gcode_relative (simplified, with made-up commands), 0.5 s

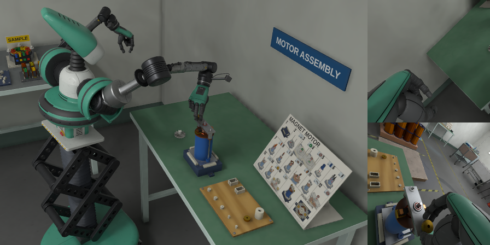R 401 -431 236, -2 0 -100, -87 -50 2, 24, tips 12 24 124, 23 62 125, 6 64 125, -10 43 56, -22 42 51. L 410 183 338, -1 0 -100, -91 42 1, 8, tips 15 -31 124, 15 -63 126, 7 -44 74, -10 -40 66, -22 -39 59. Base. Camera -630 -1512 1161, 55 64 -54, 77 -64 3

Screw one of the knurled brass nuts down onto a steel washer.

T1 G91 G1 X0.0 Y3.8 Z1.8 A0.1 B-1.0 C16.3 S24.7
T2 G91 G1 X0.0 Y0.0 Z0.0 A0.0 B0.0 C0.0 S7.3
